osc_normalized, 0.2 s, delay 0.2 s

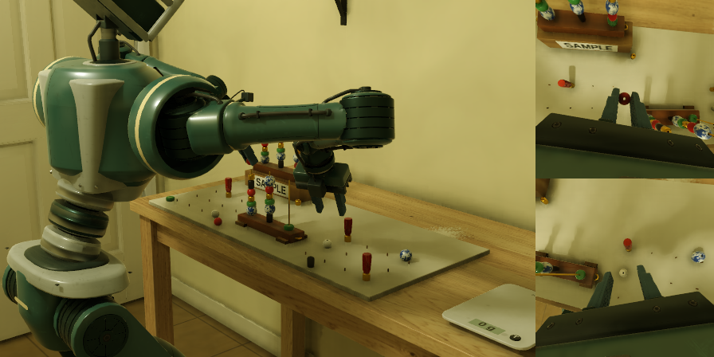R 442 -183 110, 46 19 -86, 40 -92 1, 42. L 480 151 153, 49 -9 -87, -18 -98 0, 20. Base. Camera -619 -1265 590, 61 75 -26, 77 -63 -1

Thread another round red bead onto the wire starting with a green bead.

[0.090, -0.168, -0.035, 0.003, 0.002, -0.006, 0.24, -0.096, -0.280, 0.085, -0.005, 0.008, 0.061, 0.72, 0.000, 0.000, 0.000]
